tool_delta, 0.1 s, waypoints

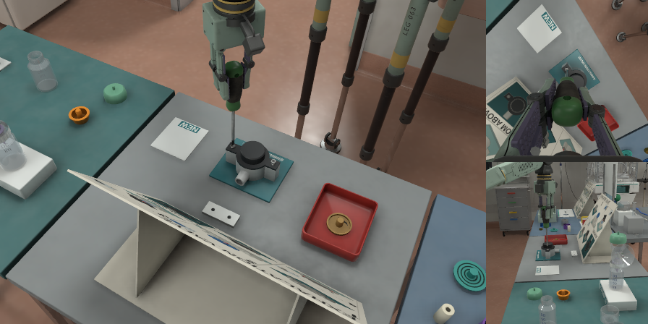R -8 513 602, -1 100 2, 91 0 42, 31. Camera 734, 1 77 63, 100 -2 0

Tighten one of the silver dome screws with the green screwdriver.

R500500499501500466491
